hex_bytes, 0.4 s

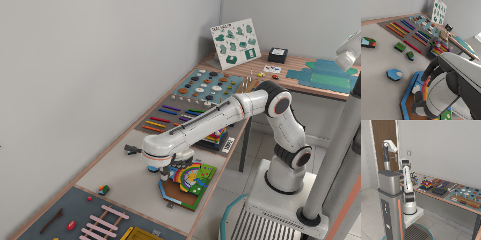R -44 751 730, -3 100 9, 41 -7 91, 18, tips 24 39 154, 24 95 156, 9 62 102, -14 58 91, -31 56 82. Camera 787, -1 57 82, 100 1 0

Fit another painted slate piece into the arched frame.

AA36277D687E8522E8DA87F97CB8137F58318118007FF8437F67F183C80B7F483F
